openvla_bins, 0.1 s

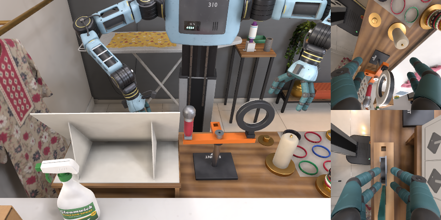R -80 45 1007, 34 74 57, -1 61 -79, 19, tips 18 -18 131, 19 18 131, -19 17 131, -19 -18 131. L 425 -40 842, -28 85 45, 49 53 -70, 99, tips 19 58 131, 19 -57 131, -19 -58 131, -19 58 131. Base. Camera 780, -2 -79 -61

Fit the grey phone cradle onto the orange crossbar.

130 132 131 128 128 128 45 128 128 128 128 128 128 128 128 128 128 128 128 128 128 128 128 128 128 227 128 128 128 128 128 128 128 128 128 128 128 128 128 128 128
